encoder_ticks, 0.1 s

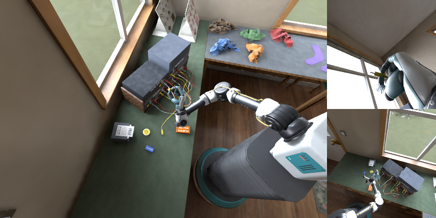R joints -19 61 81 -74 -113 156, 275 -647 372, 27 -87 40, -62 16 77, 1, tips 17 35 106, 19 56 108, 7 45 62, -10 43 56, -22 42 51. Torso joints 345. Base. Camera 619 -270 1054, -30 -37 -88, -81 58 3
1836,2738,2965,1208,764,3821,1,17,35,106,19,56,108,7,45,62,-10,43,56,-22,42,51,345,0,0,2048

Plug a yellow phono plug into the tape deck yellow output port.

1718,2742,2926,1257,749,3885,0,18,45,101,20,47,103,7,45,63,-11,43,56,-22,42,51,345,0,0,2048
